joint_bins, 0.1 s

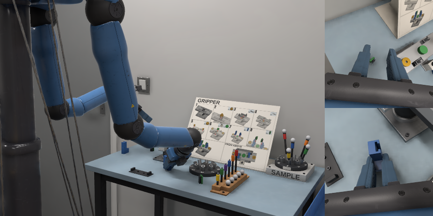R joints -2 8 72 46 -75 90, 496 -50 22, 12 70 -71, 99 -17 0, 16. L joints 10 2 103 29 -65 142, 593 209 168, 68 -32 -66, -43 -90 0, 34. Torso joints 817. Base. Camera -533 -1157 549, 65 73 -18, 75 -66 1

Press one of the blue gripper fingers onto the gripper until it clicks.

128 128 128 128 128 128 21 128 128 128 128 128 128 94 128 128 128 128
